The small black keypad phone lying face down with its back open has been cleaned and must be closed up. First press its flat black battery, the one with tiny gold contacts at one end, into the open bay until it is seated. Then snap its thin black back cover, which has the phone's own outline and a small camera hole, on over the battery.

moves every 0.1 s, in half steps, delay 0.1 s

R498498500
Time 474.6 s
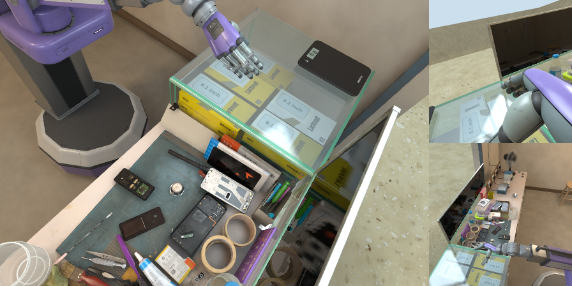C559 R539609381579561508519488403093t515490622i521603619m504605623r487605619l472601598e470593413

R498500500
Re500500500
Re498498498
Re498494500
Re498494500
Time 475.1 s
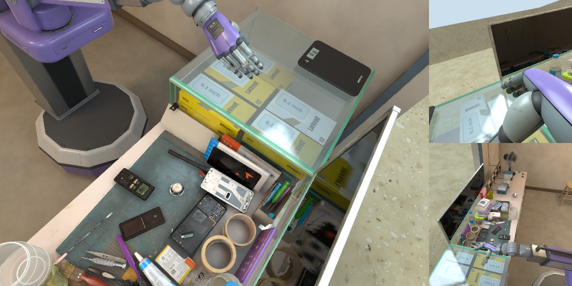C559 R539610381579561508519488403093t515490622i521603619m504605623r487605619l472601598e470593413

Re498494500
Re498496500
R496498500e498496500
R498496498
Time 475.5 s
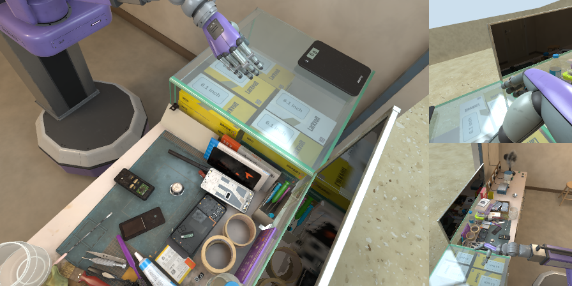C559 R539610381579561508519488403093t515490622i521603619m504605623r487605619l472601598e469592413

hold
hold
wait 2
Rm500499500
Ri498500500m500485501r500493502l500498501
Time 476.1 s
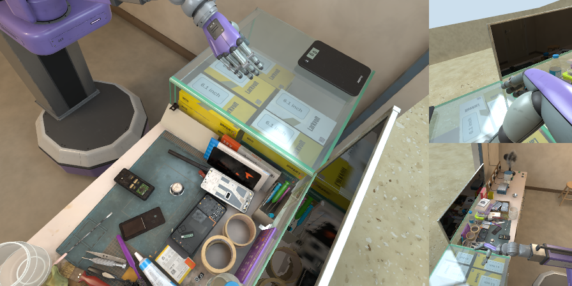C559 R539610381579561508519488403093t515490622i521603619m504605623r487605619l472601598e469591413

Ri496500500m500461494r500464501l501481507
Ri495500500m501442477r501442485l504457503
Rm502449466r503439464l509440482
Rm502470470r504461462l509451468
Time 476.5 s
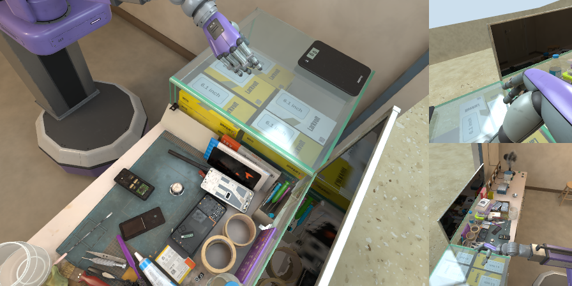C559 R539610381579561508519488403080t515490622i518603619m504567618r487571621l473582605e469591413

Ri499500500r503484472l507474470
Rm501497493r501497489l503492483
Rr500499494
R492498494500502500500t500504500i500497501
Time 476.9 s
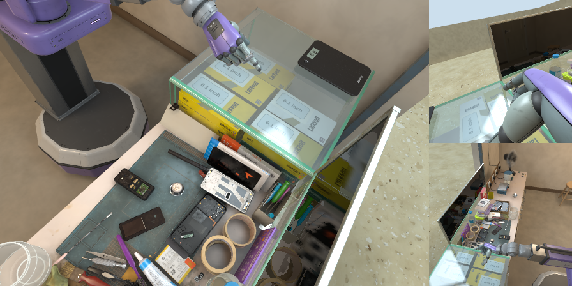C559 R539609381579561508519488403065t515490622i516603619m506537588r491532581l481533573e469591413

R485498483500504500500t500508500i500494502
R475498471502508502500t500510500i500491503
R468498458502510502500t500510499i499490502
R460498448504514504500t500510496i499490497
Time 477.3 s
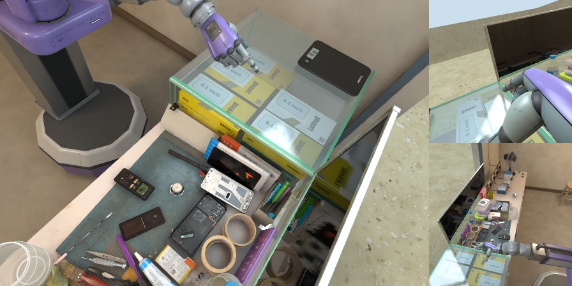C559 R537610378579561506516488402055t515497622i516598620m506537587r491532579l482532571e468591412

R451500438504518504500t500511489i500491493
R443500427506522506500t500510488
R438502417506524506500t500502496i500496493
R434502409506526508500t500502496i500496494
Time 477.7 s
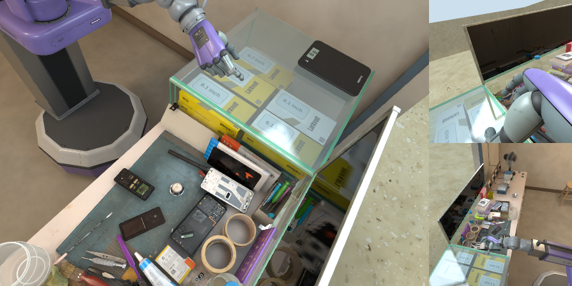C559 R528610367577563499506492401035t515511613i515586616m506537587r491532579l481532571e464590406

R430506405508530508500t500503498i500496500r500499498l501500499
R428508405510532510500t500511496i501491500m500498496r501499496l501500497
R428512405510534510500t500501500i500498499m500499500r500499499l501500500
R430516405509534512500t500504500i500494497m500499498r500499497l501500499
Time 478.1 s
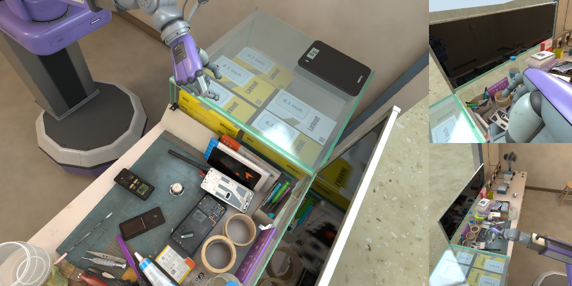C559 R515611349573568489488497401027t515516609i515580613m507536586r491531578l482532570e460588396

R432522405511536513500t500507499i501491496m500498496r500499496l501499496
R434528407513536515500t500498500i500503500m500501501r500500501l500501501
R432534405513538515500t500494499i499508499m500501503r500501502
R434540407513538517500t500492500i499509500l500501502
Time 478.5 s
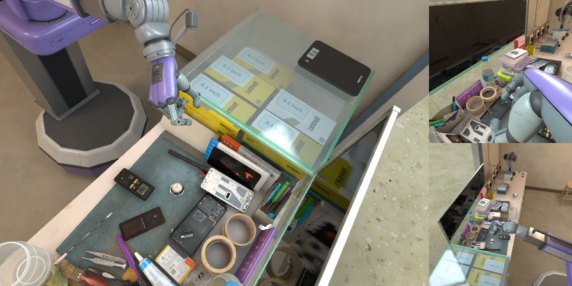C559 R502616331564574479467502406017t515521609i516573609m507534583r491530575l482531567e459587384

R436546411515538517500l500500502
R440554415515538519500
R442562415515540519500
R448570421515538519500
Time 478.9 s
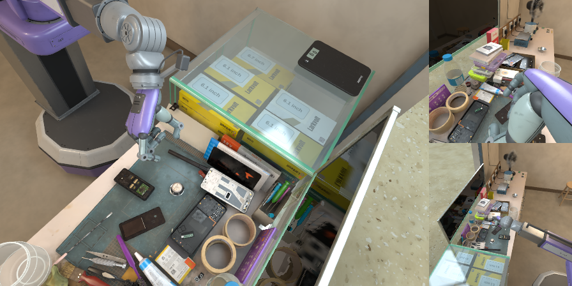C559 R489625313550583473445506417030t515514609i515581609m507536587r491532578l482532570e460589369

R451578426515536521500
R455586432515534521500
R459590438515532521500
R462596446515530521500
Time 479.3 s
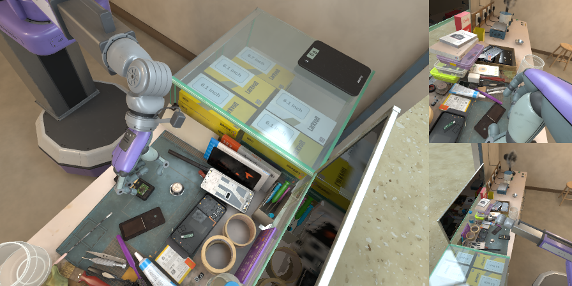C559 R480640299532591472426506433030t515514609i515581609m507536587r491532578l482532570e465598353

R468598452513526521500
R474596461513522521500
R479588469511518519500
R487578477509514514500
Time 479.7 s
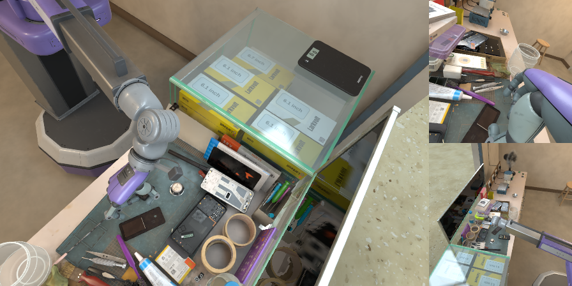C559 R473658289515596477415501448030t515514609i515581609m507536587r491532578l482532570e471612338

R491568486508510510500
R492556490506506508500
R494542494506504506500
R496526498
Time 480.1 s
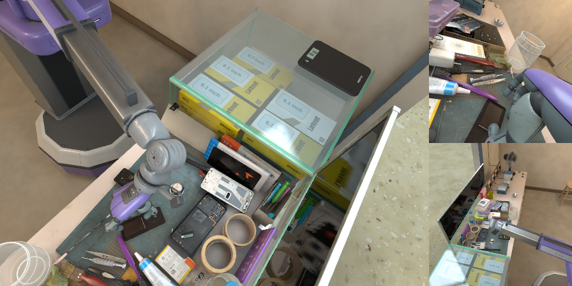C559 R470673286506598481411496454030t515514609i515581609m507536587r491532578l482532570e475624331

R498512500
hold
hold
hold
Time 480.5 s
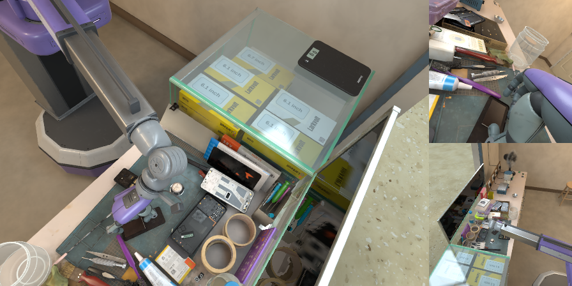C559 R470676285504598483411496455030t515514609i515581609m507536587r491532578l482532570e475627330

hold
hold
R498496502
hold
R498496502
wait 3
R498502500
R500506502
R500510502
R500510504
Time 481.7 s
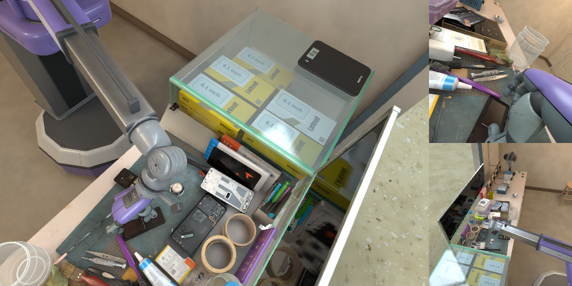C559 R470677286504598483411496455030t515514609i515581609m507536587r491532578l482532570e475628330

R498510502
R498510504500498500500
R500510502
R500510502
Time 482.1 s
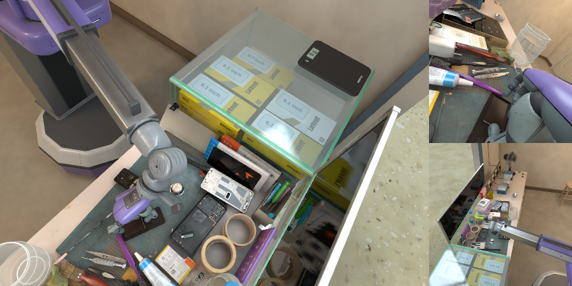C559 R470679286504598483411496455030t515514609i515581609m507536587r491532578l482532570e475630330

R500510502
R498510502
R498510502
R498508500
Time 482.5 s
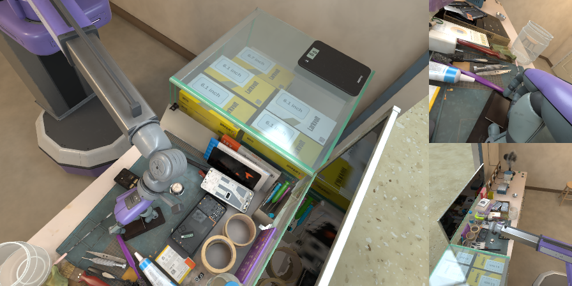C559 R470681286504598483411496454030t515514609i515581609m507536587r491532578l482532570e475632331

R498506500
R498506500
R498506502
R498498500
